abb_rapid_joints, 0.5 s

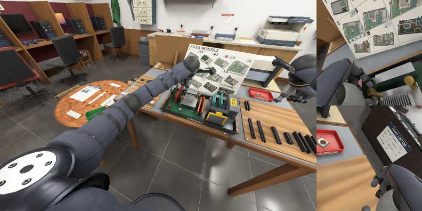R joints 98 24 -95 42 -119 84 -106, 747 -343 921, 0 1 -100, 56 -83 0, 25, tips 17 19 106, 16 75 108, 6 44 74, -10 40 66, -21 39 60. L joints 71 15 -50 74 27 -95 52, 698 125 888, 1 1 -100, -96 -28 -1, 9, tips 14 -30 124, 17 -64 125, 7 -45 69, -10 -42 62, -21 -41 56. Torso joints 545. Base. Camera 125 36 1263, 66 32 -68, 44 -90 0
T_ROB_R: MoveAbsJ [98.3,24.2,-94.8,42.3,-119.1,84.1,-105.9], vmax, fine, tool0;
T_ROB_R: g_MoveTo 24.9;
T_ROB_R: Set_thumb [16.7,19.1,106.4];
T_ROB_R: Set_index [16.3,74.6,107.8];
T_ROB_R: Set_middle [6.2,43.6,74.3];
T_ROB_R: Set_ring [-10.1,40.3,65.9];
T_ROB_R: Set_little [-21.4,38.8,59.6];
T_ROB_L: MoveAbsJ [71.2,14.9,-49.5,73.9,26.8,-95.3,51.6], vmax, fine, tool0;
T_ROB_L: g_MoveTo 9.4;
T_ROB_L: Set_thumb [14.0,-29.9,124.4];
T_ROB_L: Set_index [17.1,-63.8,125.4];
T_ROB_L: Set_middle [7.0,-44.9,68.9];
T_ROB_L: Set_ring [-9.8,-42.2,62.0];
T_ROB_L: Set_little [-21.1,-40.6,55.9];
Set_torso [545.4];
Set_base [0.0,0.0,0.0];

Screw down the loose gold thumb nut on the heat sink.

T_ROB_R: g_MoveTo 25.4;
T_ROB_R: Set_thumb [16.8,19.0,106.4];
T_ROB_R: Set_index [16.2,75.1,107.8];
T_ROB_R: Set_middle [6.2,43.6,73.9];
T_ROB_R: Set_ring [-10.2,40.6,65.3];
T_ROB_R: Set_little [-21.1,38.8,59.7];
T_ROB_L: g_MoveTo 0.0;
T_ROB_L: Set_thumb [13.3,-45.8,119.8];
T_ROB_L: Set_index [17.6,-46.5,120.9];
T_ROB_L: Set_middle [6.9,-44.9,68.2];
T_ROB_L: Set_ring [-9.9,-42.1,61.2];
T_ROB_L: Set_little [-21.1,-40.7,55.4];
Set_base [-0.1,0.0,0.0];
